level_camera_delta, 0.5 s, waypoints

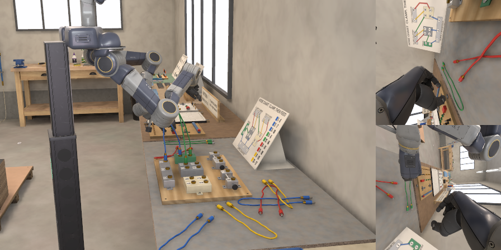R 43 377 2028, 51 74 44, -58 -8 81, 14, tips 15 27 124, 15 67 125, 6 43 74, -10 40 66, -21 39 59. L -106 564 2119, 5 70 71, -100 8 -1, 12, tips 15 -27 124, 15 -66 126, 6 -43 75, -10 -40 66, -21 -39 59. Base. Camera 1524, 0 25 97, 100 1 0

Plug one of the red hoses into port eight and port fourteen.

R469532609499487501501t500500500i500500500m500501500r500500500l500500500 L539554506500509500499t500500500i500500500m500500500r500500501l500500500 B500500500
